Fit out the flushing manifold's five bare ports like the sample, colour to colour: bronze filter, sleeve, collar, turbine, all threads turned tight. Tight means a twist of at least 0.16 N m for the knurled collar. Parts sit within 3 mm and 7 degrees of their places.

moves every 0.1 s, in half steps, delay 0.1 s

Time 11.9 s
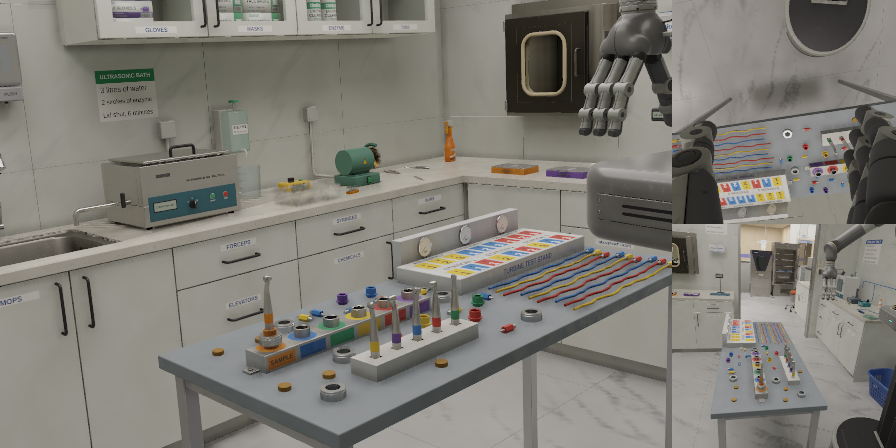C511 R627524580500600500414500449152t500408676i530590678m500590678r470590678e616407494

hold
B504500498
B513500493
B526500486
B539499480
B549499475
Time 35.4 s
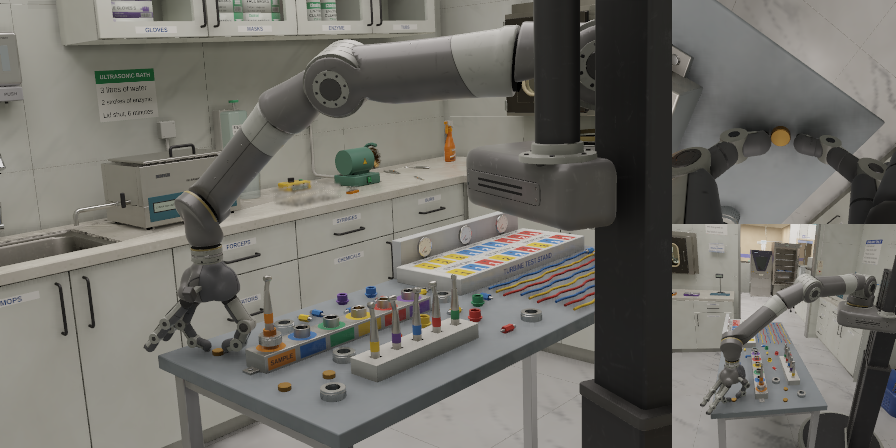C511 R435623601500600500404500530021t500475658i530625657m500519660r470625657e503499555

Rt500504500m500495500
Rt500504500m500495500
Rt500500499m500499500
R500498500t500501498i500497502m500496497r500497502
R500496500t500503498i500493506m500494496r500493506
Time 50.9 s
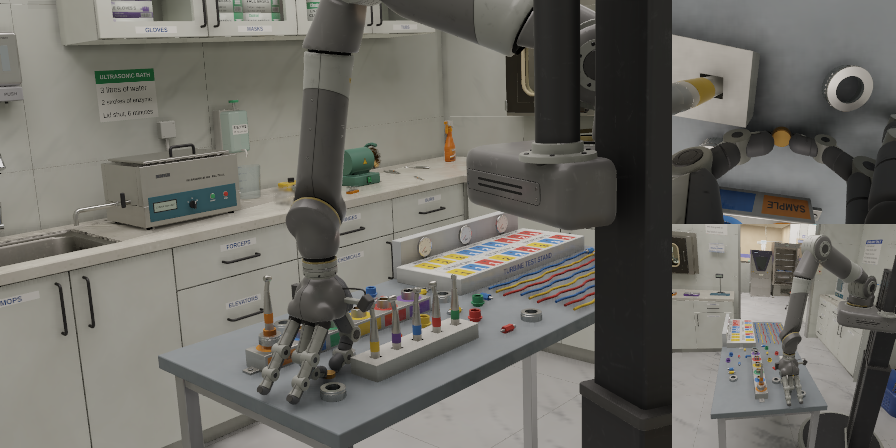C511 R489623564500600500437500423015t500477658i530617663m500516660r470621660e512458554

R502470505t500506498i500494504r500492506
R511462521i500494504r500492506
R522458544i500495504r500492506e531464520
R536464571i500493504r500492505
R546470589
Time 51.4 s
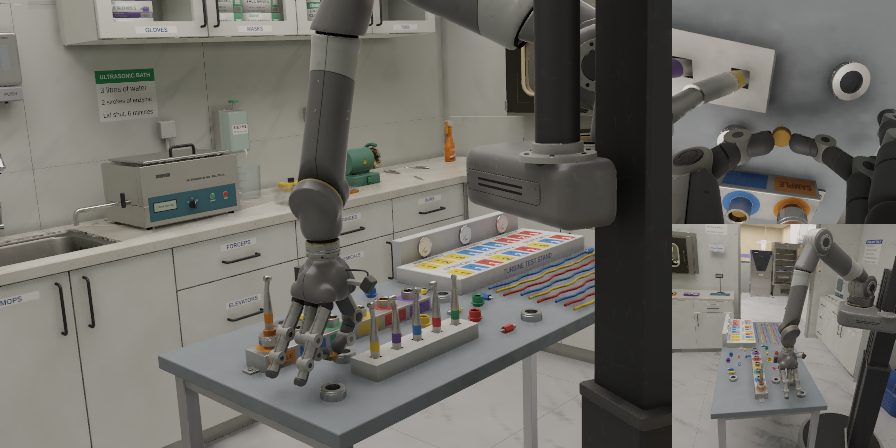C511 R492614570500600500437500423015t500478659i530609669m500516660r470611668e519450559

R550476597
R550480597500500500500i500495503r500495502
R547482598i500494503r500494503
R549484599r500494503
R551486599i500497501r500494503
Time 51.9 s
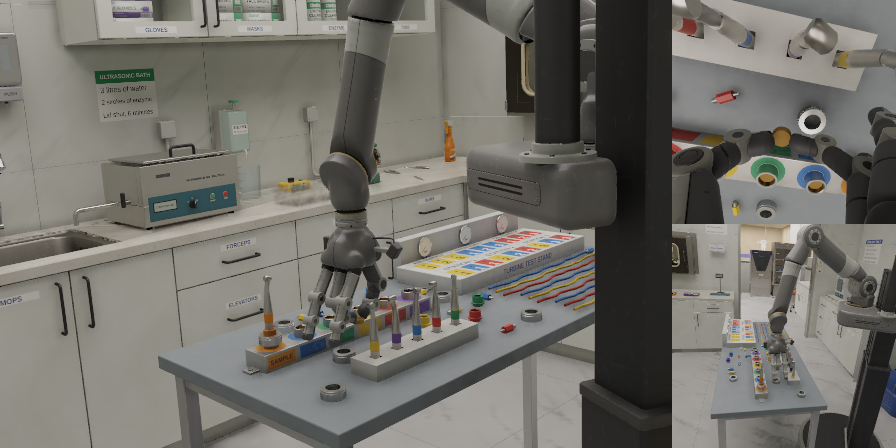C511 R506608597500600500437500423015t500478659i530600674m500516660r470601673e535447577

R549486599500504500500i500497501r500495502
R550488597500522500500
R551490599502542501500i500497501r500497501
R549492599502560501500
R549492599500574500500e517518523
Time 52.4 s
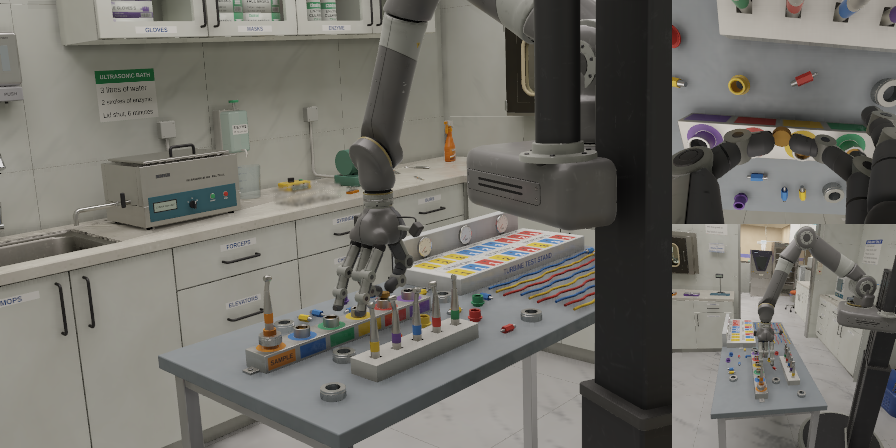C511 R520605625500600500421500439015t500478659i530595676m500516660r470595676e549449589

R546498595500578500500
R541506585501574498500
R531514560501564498500
R516518531502548501500
R507512511502526501500
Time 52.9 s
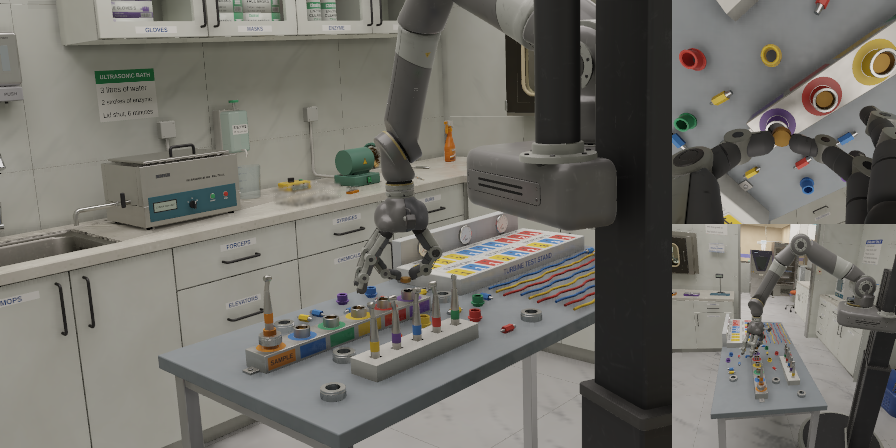C511 R531606647500600499400500502015t500478659i530594676m500516660r470594676e549456594

hold
hold
hold
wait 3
R498500499
hold
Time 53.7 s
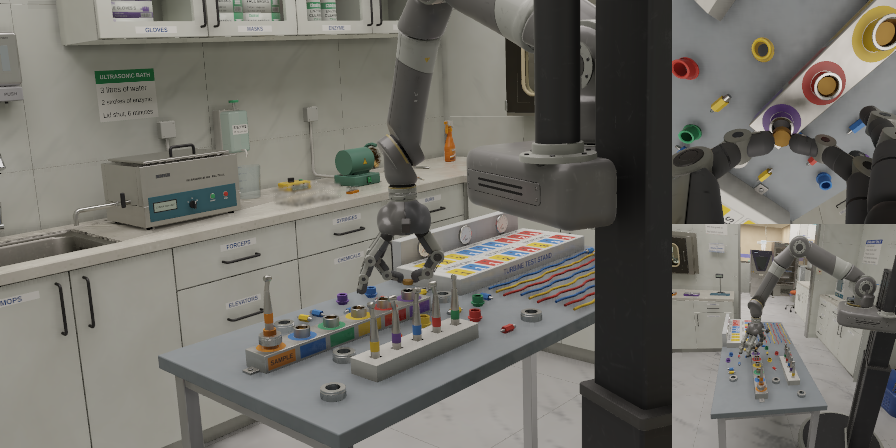C511 R531607647500600500400500509015t500478659i530594676m500516660r470594676e549457594

hold
hold
R501504498499500496500
R503506499498500493500
R501508498498500493500
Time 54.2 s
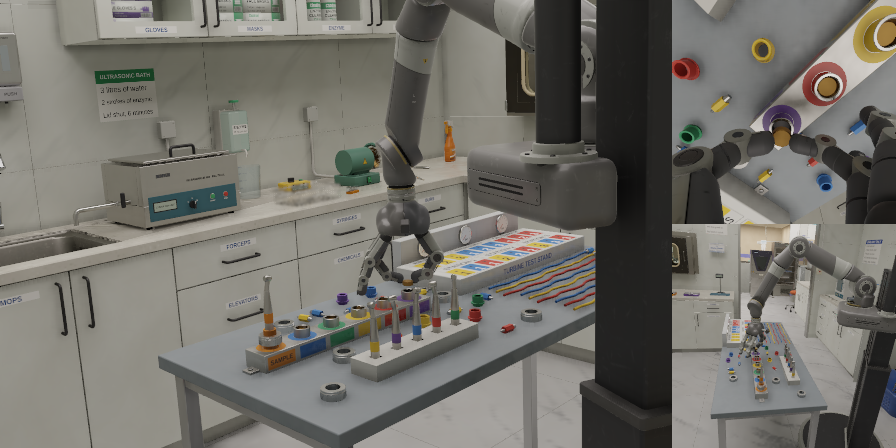C511 R531608647503600499400503509015t500478659i530594676m500516660r470594676e547458594

R502510501
R500512500
R500512500
R500510500
R500508500
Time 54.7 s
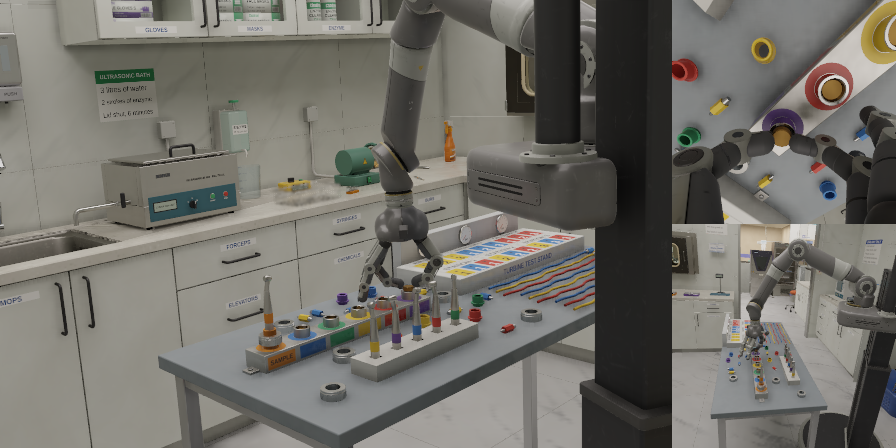C511 R531611647504600499400504509015t500478659i530594676m500516660r470594676e545461594

hold
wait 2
R500498500t500503498m500496498
Rt500500499m500499500
R500498500t500498500m500502500
Rt500497500m500503500
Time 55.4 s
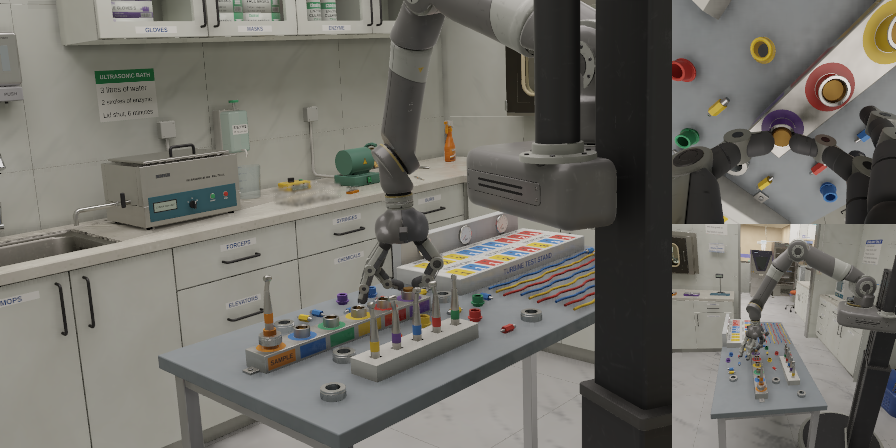C511 R531612647504600499400504509015t500477658i530594676m500516660r470594676e545461594

R500498500t500495500i500502499m500506500r500502499
R500494500t500489500i500515492m500513500r500515492
R500484500501500503500t500492500i500517491r500520489
R503476499501500504500i500517490r500517490
R503472499500500506500i500515489r500515490
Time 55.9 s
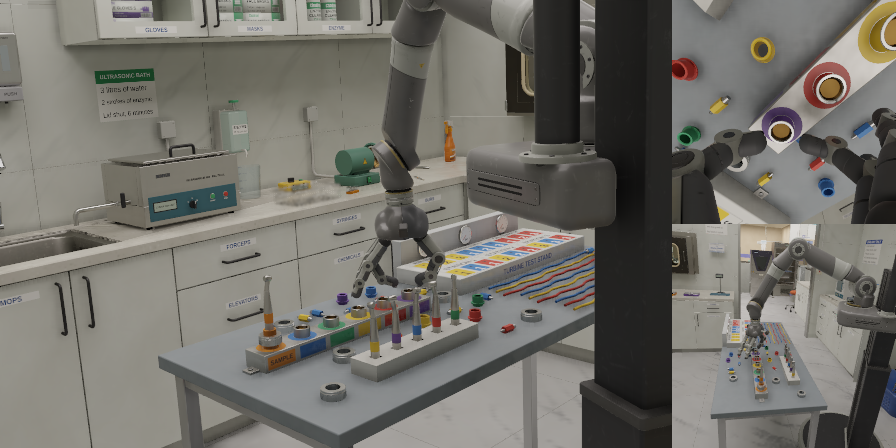C511 R531608647502600500400502509037t500468658i530610668m500529660r470612667e547458594

R502474501i500513490r500512491
R502484501i500510492r500509493
R498494499499500502500
Ri500503498r500502498
Rt500501500
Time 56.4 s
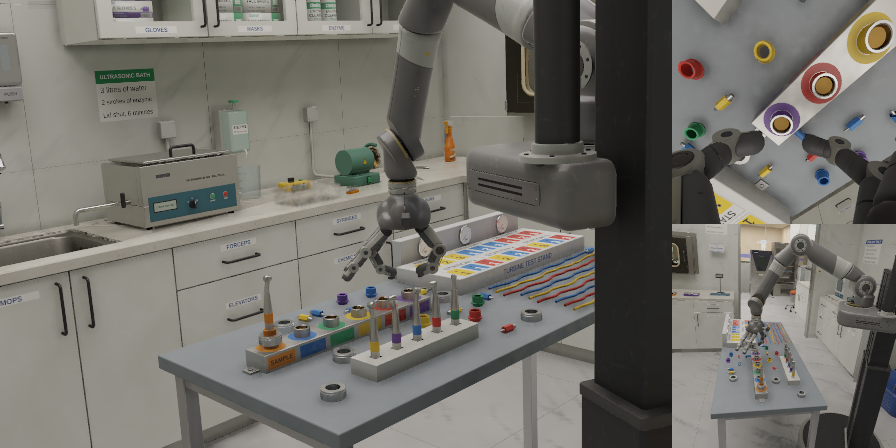C511 R531605647500600500400500509039t500467658i530624657m500530660r470624658e550455594

hold
Rt500494507m500507507r500503497
Rt500476518m500526517
Rt500453519m500547518
Rt500451511m500551510
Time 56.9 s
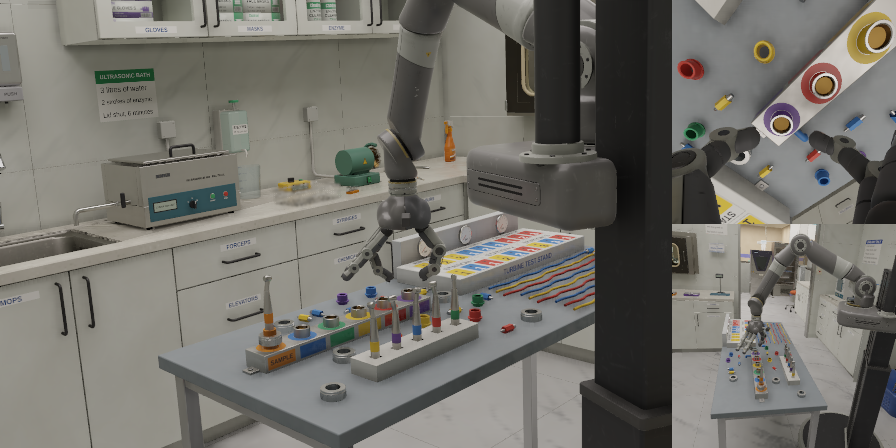C511 R531605647500600500400500509084t500447675i530625657m500555677r470622659e550455594

Rt500465503
Rm500517498
Rt500490498
hold
R502500501t500501498m500496500r500503497
R506498500500504500500t500510499m500488500
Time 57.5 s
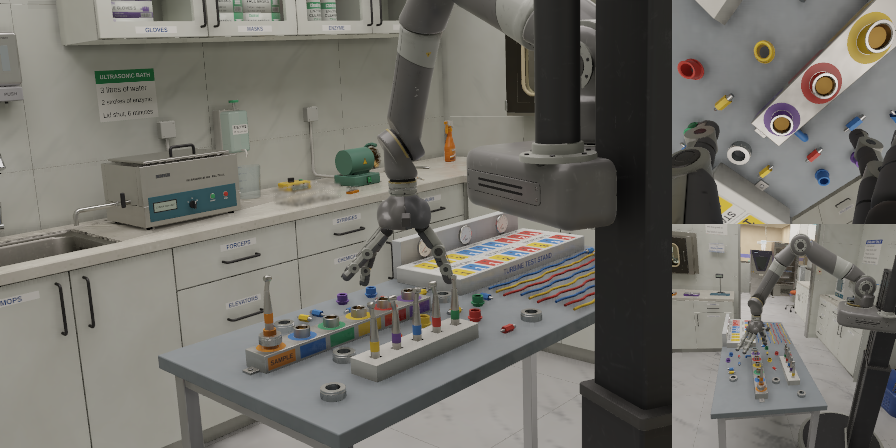C511 R531605647500600500400500509152t500409677i530625657m500590678r470622659e550455594

R512494502500508500500t500510499m500488500
R520492503500512500500t500510499m500489499r500503497
R526494503500514500500t500508500m500489500
R538498507500516500500t500508500m500488500
R548500509500518500500t500506500m500488500
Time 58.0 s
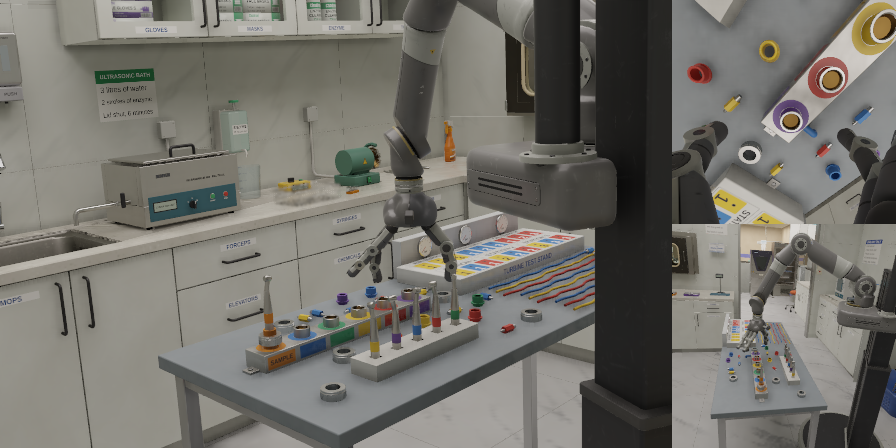C511 R536603648500600500402500519126t500423676i530625657m500572678r470621660e553453594

R554502509500518500500t500506500m500488500
R556504510500518500500t500507500m500488500
R556506510500518500500t500508499m500488500
R558506510500518500500t500509499m500488500
R558508510500520500500t500509500m500488500e519504511
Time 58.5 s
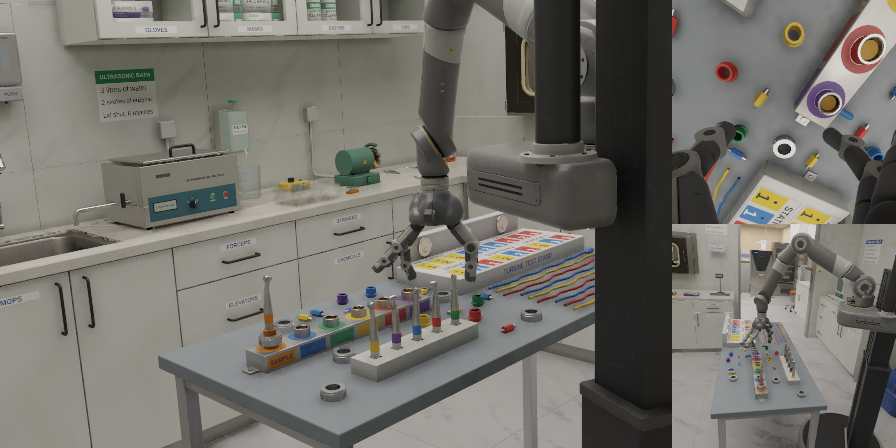C511 R552604650500600500407500536097t500433676i530625657m500554678r470621660e561453598

R556510510500520500500t500509500m500489500
R552510508501518498500t500510500m500495500
R546510508500514500500t500510500m500496500
R538512507500512500500t500510500
R528514506500510500500t500511500
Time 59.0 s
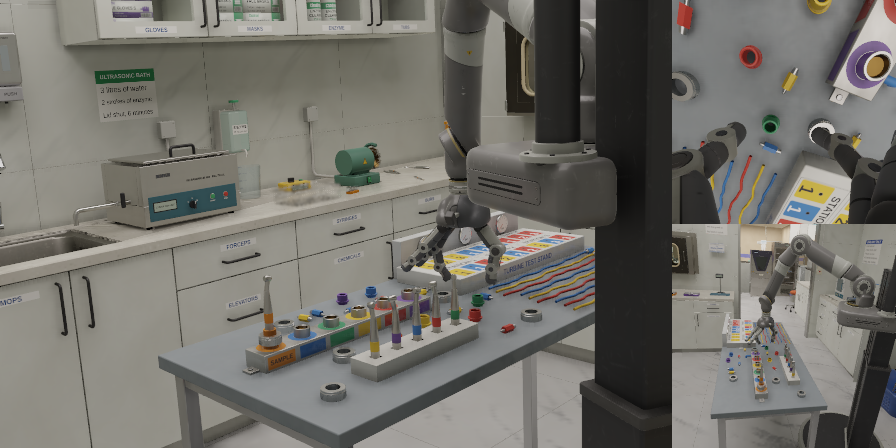C511 R566607653500600500414500551074t500446676i530625657m500543678r470621660e566455601

R518516502500506500500t500502500m500496500r500503497
R510516502500504500500t500507499i500497502m500486497r500501499
R504516499t500505500i500500499m500499500r500504496
R500514500t500509499i500499501m500492498r500503497
R500508500t500503500i500502498m500507501r500505496
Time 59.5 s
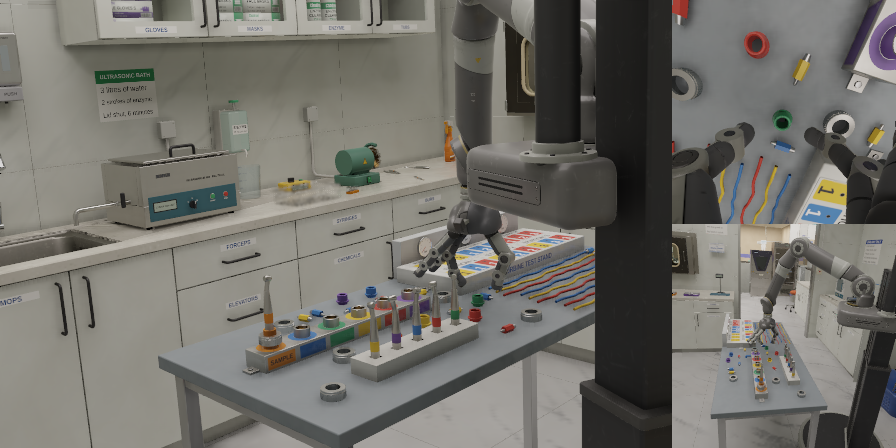C511 R570612654500600500416500555057t500455676i530623658m500535677r470620661e568458603

R500502500i500501499r500503497
hold
Ri500504496r500505496
R500502500t500504500i500504496m500496500r500505495
R500514500t500512500m500489500r500505495
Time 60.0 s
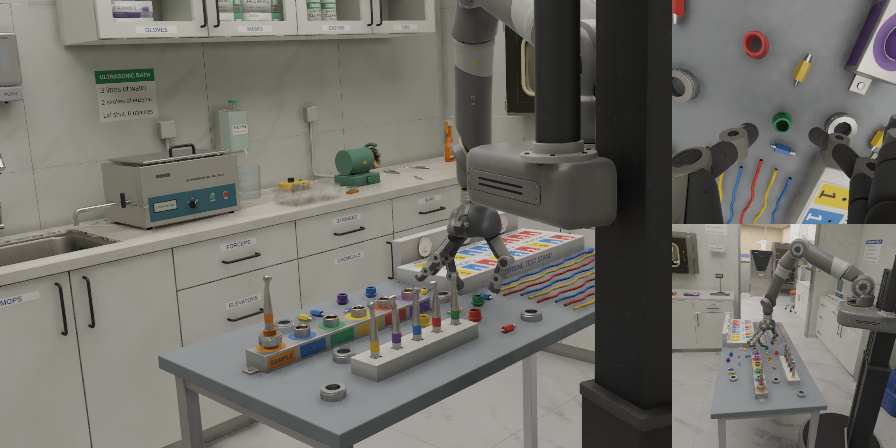C511 R569612654500600500416500555059t500458676i530621661m500540678r470620661e568458603

R500524500m500489500
R502526501t500512500m500489500
R502522501t500511500m500489500
R501514498t500511500m500489500
R501508498t500502499i500505496m500496499r500505496
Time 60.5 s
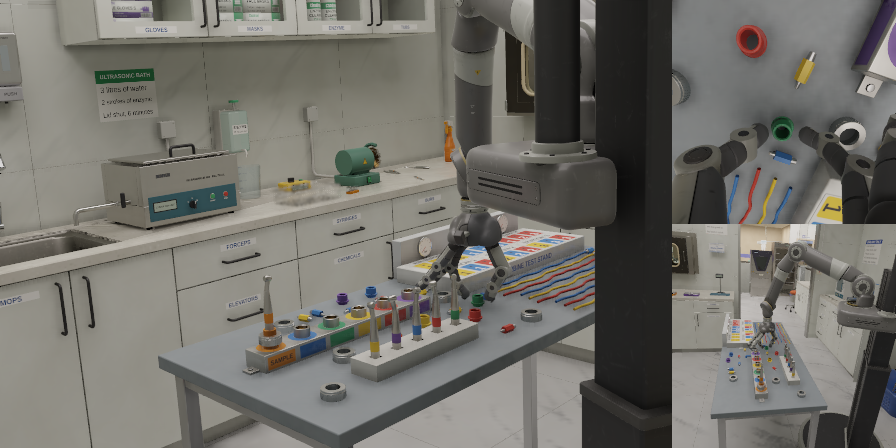C511 R570618654500600500416500555029t500473676i530619662m500524678r470619662e568463605

R500504500t500509498i500502498m500487496r500502498
Rt500502499i500505496m500496499r500505496
Rt500510497i500501499m500486495r500501499
Rt500516494i500498501m500476490r500498501
R500498500t500519493i500494505m500472488r500494505
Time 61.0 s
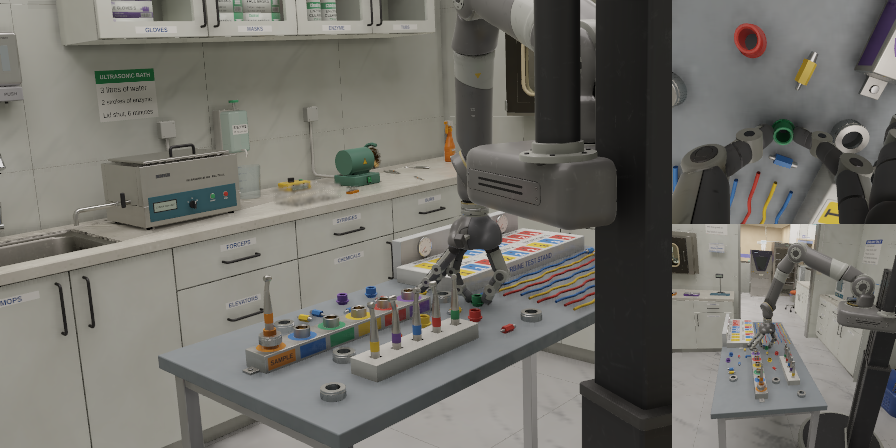C511 R570619654500600500416500555018t500477675i530620661m500519677r470620661e568464606

R500494500i500493505m500473488r500493505
R500484500i500495504r500495504
R497470497i500496503r500496503
R481454489i500494504r500494504
R459444477i500497502r500497502
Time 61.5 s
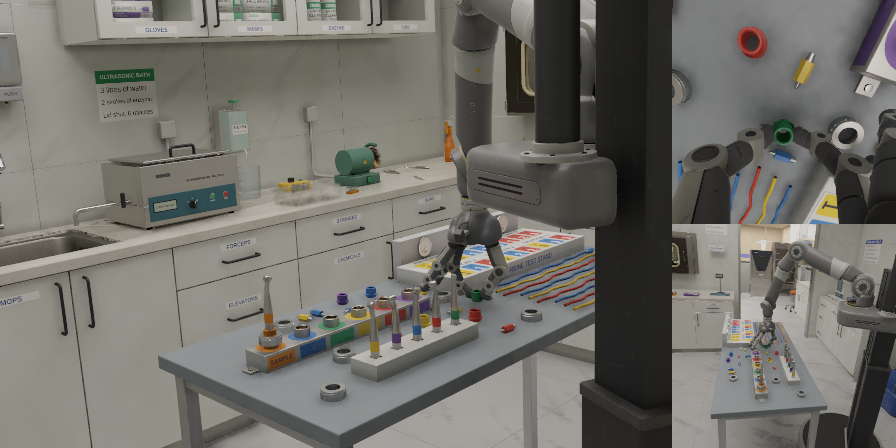C511 R569614653500600500416500555017t500478675i530611669m500518677r470610669e567458603

R435452462
R417468453i500499501r500499501
R408480450
R408484450
R406488447i500501499r500500499e432488454
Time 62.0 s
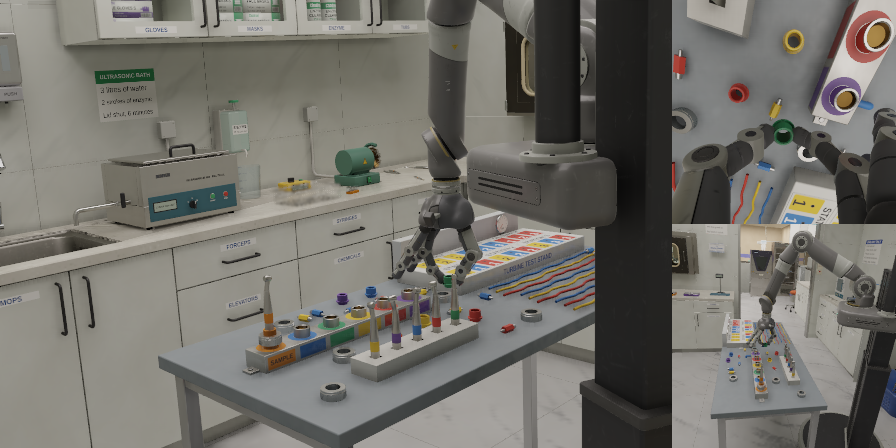C511 R548604642500600500416500555017t500478675i530607671m500518677r470607671e553449592

R406492447e432492452
R406492449
R406492449i500497502
R408494448
R408496448
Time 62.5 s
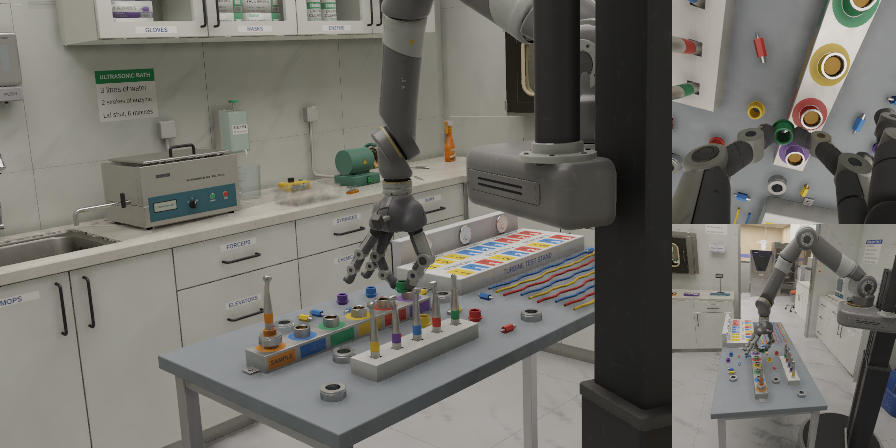C511 R522602627500600500417500555017t500478675i530607671m500518677r470602674e536447578

R406498449
R408498450i500501499
R412500449
R421504454i500500499
R442508466i500498501
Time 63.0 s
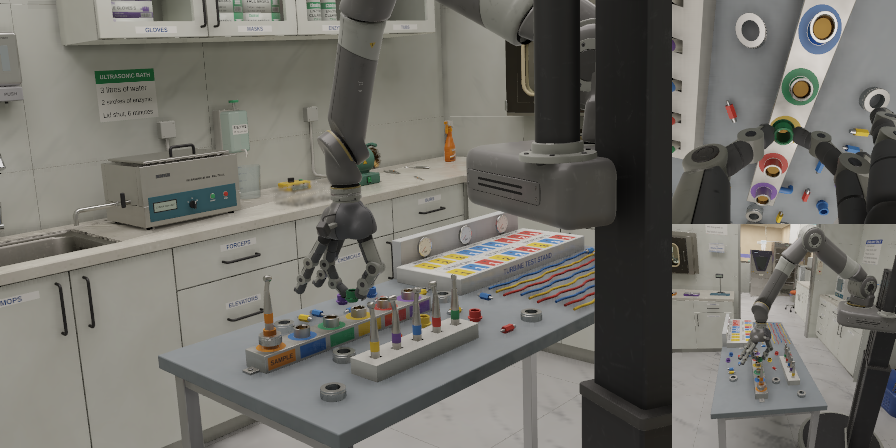C511 R497601613500600500416500555017t500478675i530605672m500518677r470602674e523450565

R466510481i500496502
R488506493i500494503
R496502499
R500500500
Ri500497501
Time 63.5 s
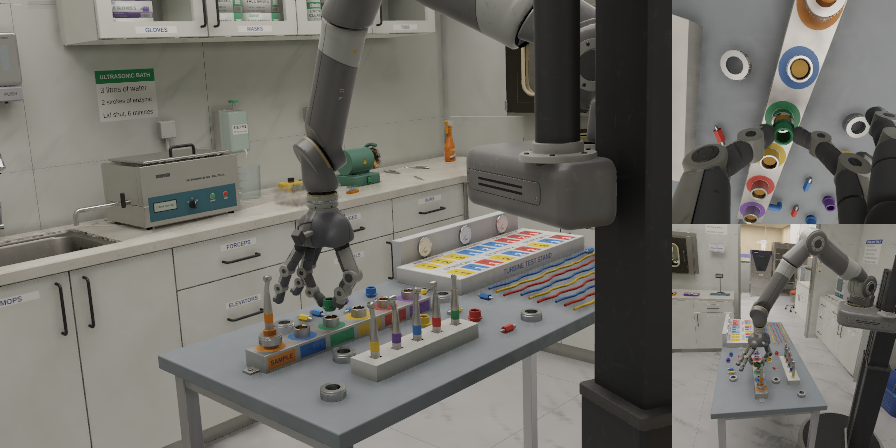C511 R490603609500600500416500555017t500478675i530598675m500518677r470602674e521452563

hold
Ri500497501
hold
R502500501
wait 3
R500508500502500501500
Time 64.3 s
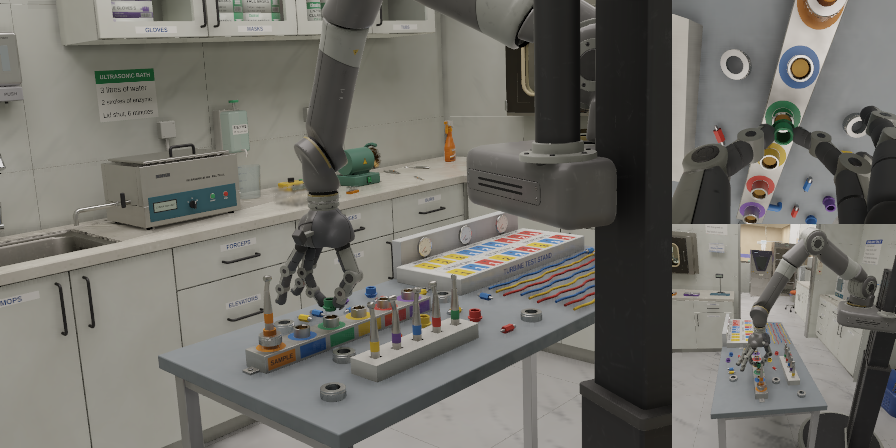C511 R490603609500600500416500555017t500478675i530595676m500518677r470602674e521451564

R501516498501500503500
R501518496
R502514501501500503500
R501512503
R500508500
